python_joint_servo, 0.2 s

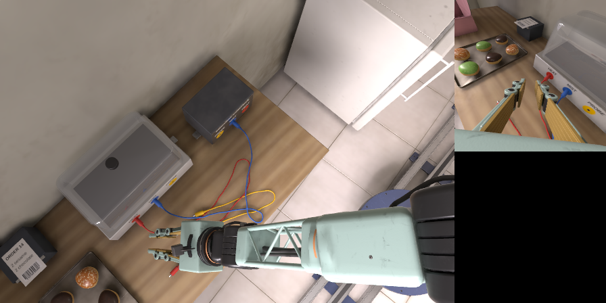R joints -46 57 100 9 -21 -6, 760 728 87, 52 46 -72, 67 -74 1, 28. Torso joints 227. Camera 613 584 1085, 18 -19 -97, -73 -68 0
arm.servo_j([-0.802, 1.003, 1.737, 0.152, -0.366, -0.101])
arm.gripper.move(0.028)
torso.move(0.227)

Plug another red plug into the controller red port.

arm.servo_j([-0.770, 0.996, 1.761, -0.189, -0.385, 0.100])
